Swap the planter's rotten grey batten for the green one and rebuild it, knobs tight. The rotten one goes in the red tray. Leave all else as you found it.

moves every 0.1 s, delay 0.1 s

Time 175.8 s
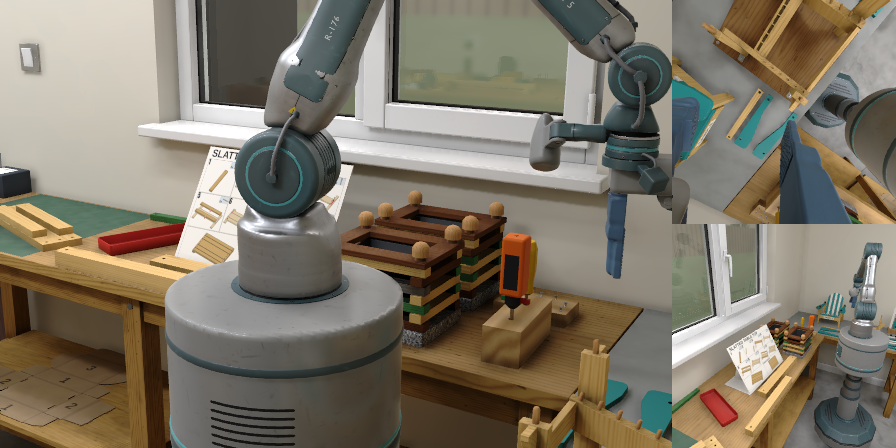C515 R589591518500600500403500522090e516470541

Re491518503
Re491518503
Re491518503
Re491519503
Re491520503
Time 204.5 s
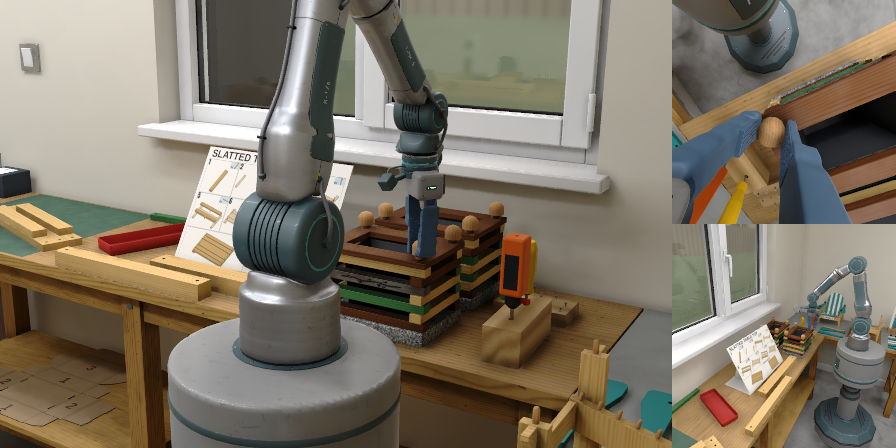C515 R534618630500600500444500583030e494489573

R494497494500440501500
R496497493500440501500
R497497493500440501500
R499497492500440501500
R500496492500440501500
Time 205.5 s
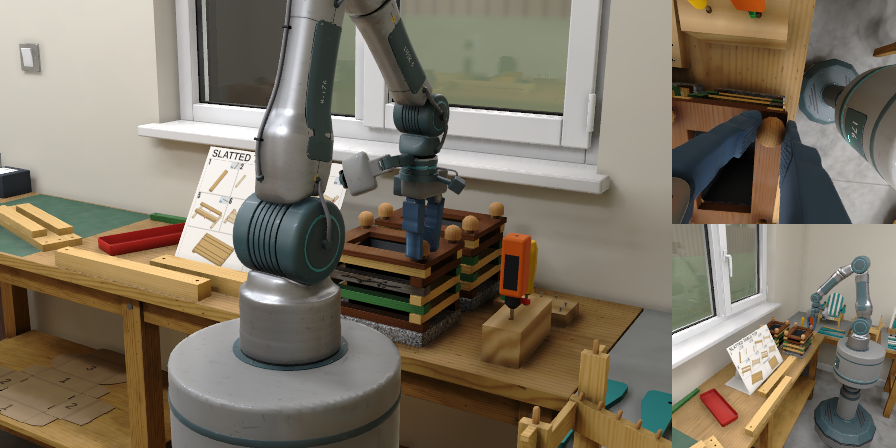C515 R534618624499600500459500409029e493488570

R506496498500439499500
R507496500500439499500
R506496502500440499500
R504496502501453500500
R502496501501475500500
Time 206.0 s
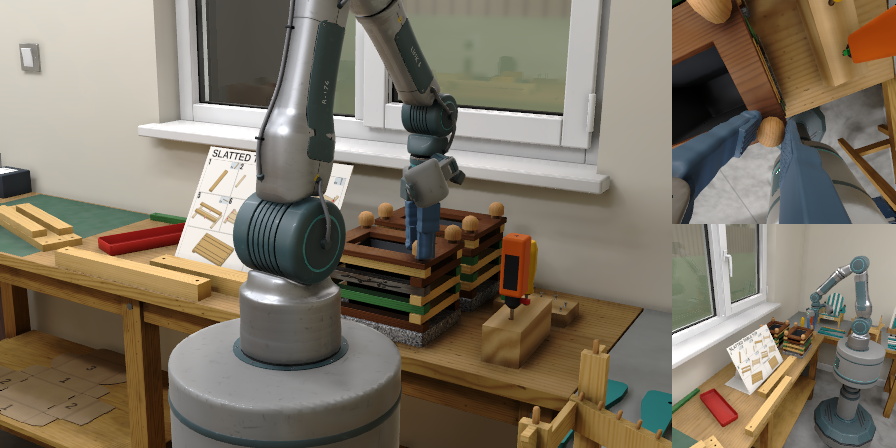C515 R538618624500600499550500413029e494489571

hold
hold
hold
R498496500500500500513
hold
hold
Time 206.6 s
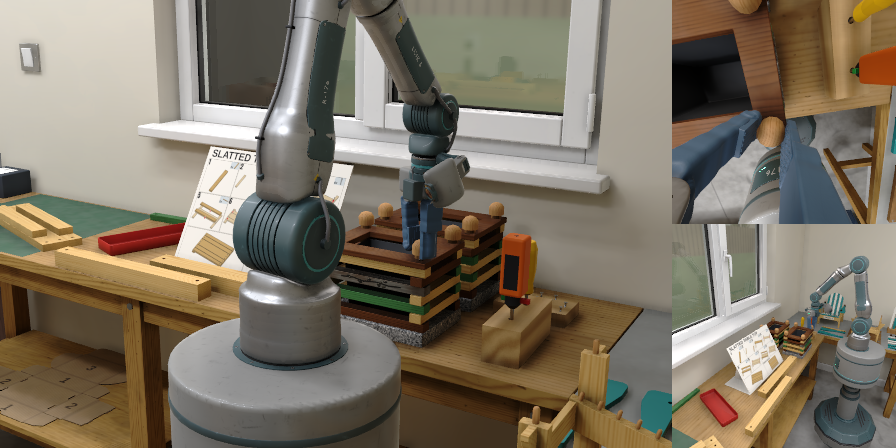C515 R538618624500600499552499415035e494489571

hold
hold
hold
R497499499501513500500
R495501495500535500500
R492501494500553500500
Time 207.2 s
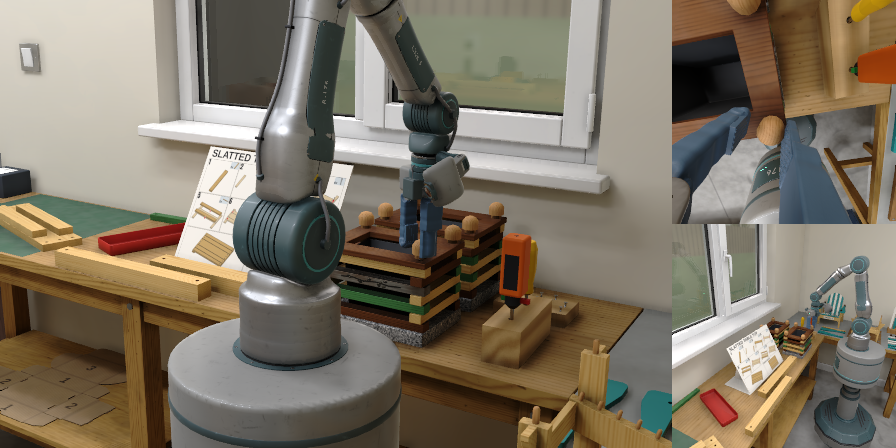C515 R538618624500600500542500409043e494488570

R490500496500559500500
R489499499500560500500
R489499502500560500500
R490499504500560500500
R492499506500560500500
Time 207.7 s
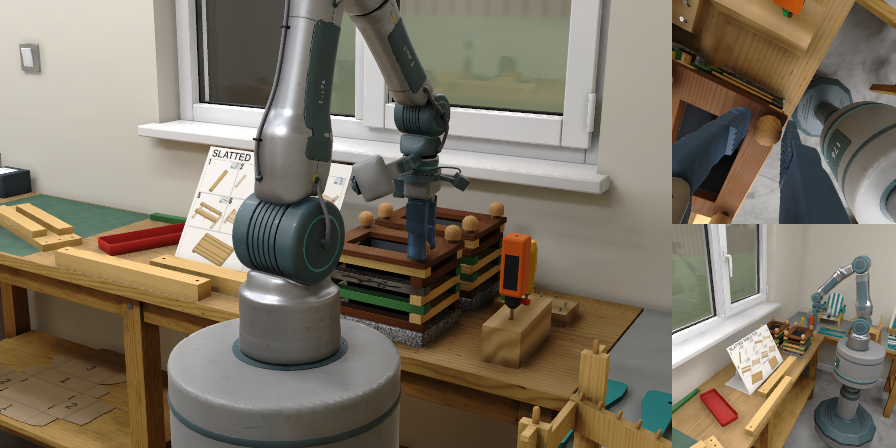C515 R533618624500600500434500424043e492488569

R494499507500560500500
R495499509500559500500
R497499509500559500500
R499499509501560500500
R502499509501560500500
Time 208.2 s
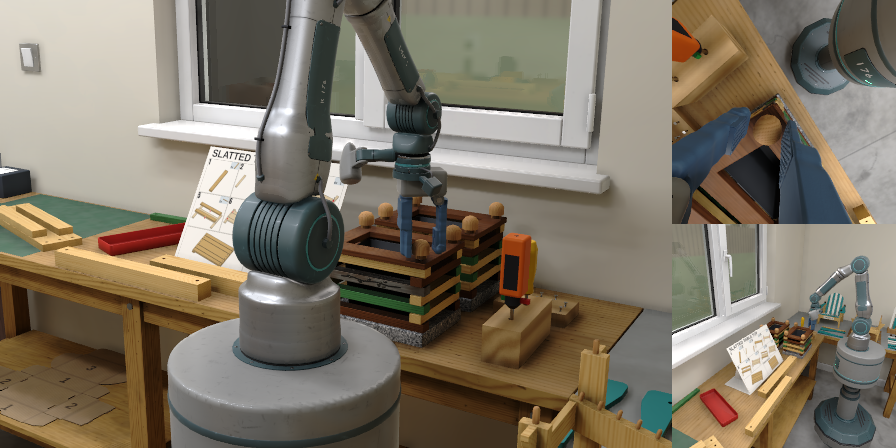C515 R531618628500600500402500520043e492488572

R504499508500560500500
R505499507500559500500
R507499506500559499500
R508499503500560499500
R509499500500560499500
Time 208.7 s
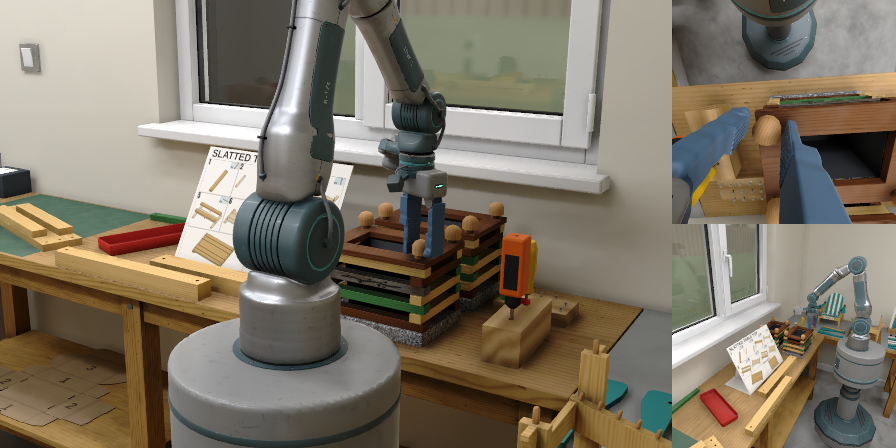C515 R534618632499600500459500591043e495489575

R508499498500552499500
R505498496500538499500
R502499496500523499476
R500499498500510499500
hold
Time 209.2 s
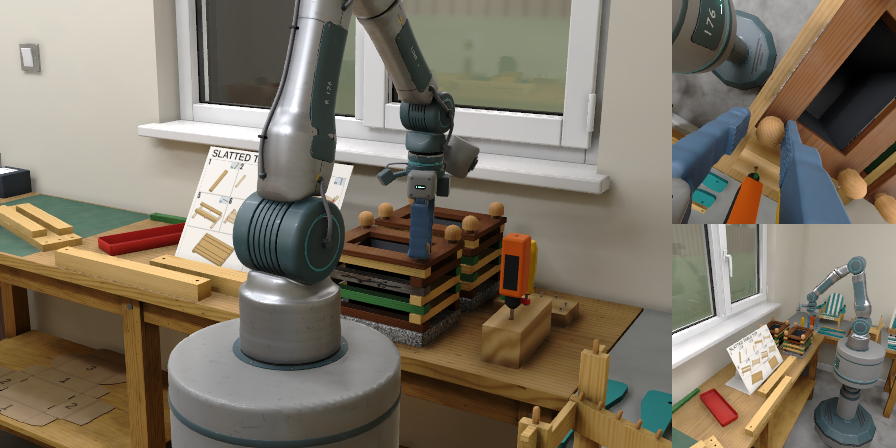C515 R537618631500600500528500596031e495490574

hold
R497498499500488500500
R495498499500467500500
R493497499500450500500
R492497498500444500500
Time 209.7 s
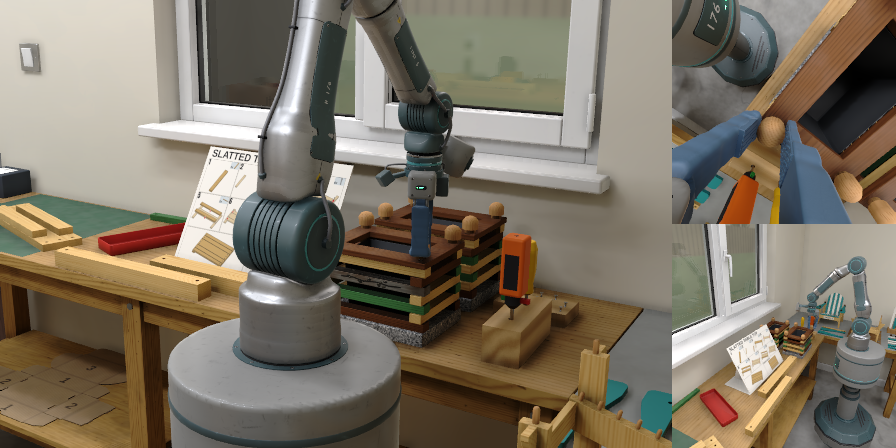C515 R536618631500600500499500600030e495489574

R493497496500444501500
R493497495500444501500
R494497494500444501500
R495497493500444501500
R497497493500444501500
